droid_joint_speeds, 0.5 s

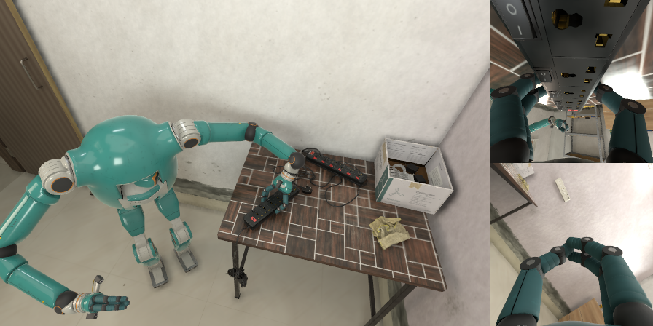R joints 31 62 -30 104 25 37 49, 515 -176 71, 57 77 28, 15 -43 89, 0, tips 0 -5 143, 12 1 140, -12 0 139. L joints 12 73 25 91 105 -92 -170, 402 470 22, 9 -53 -84, 98 17 -1, 62, tips 0 37 145, 12 -42 146, -12 -41 147. Torso joints 355. Camera 977 -9 972, -63 37 -68, 51 86 0

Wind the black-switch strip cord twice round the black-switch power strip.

[0.00, 0.00, 0.00, 0.00, 0.00, 0.00, 0.00, 1.00, 0.000, 0.000, 0.000, 0.000, 0.000, 0.000, 0.000, 0.000, 0.000, 0.00, 0.00, 0.00, 0.00, 0.00, 0.00, 0.00, 0.63, 0.000, 0.000, 0.000, 0.000, 0.000, 0.000, 0.000, 0.000, 0.000, 0.000]
